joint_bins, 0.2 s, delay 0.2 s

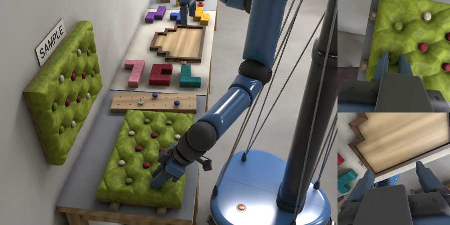R joints 6 14 100 0 -114 -6, 506 -259 159, 0 0 -100, 0 -100 0, 94. L joints 79 0 92 32 -78 -66, 275 600 62, 55 15 -82, 26 -97 0, 25. Torso joints 785. Base. Camera -65 1231 886, 33 -71 -63, -92 -40 -3

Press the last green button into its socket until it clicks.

128 128 128 128 128 128 255 124 130 130 119 124 135 88 128 128 128 128
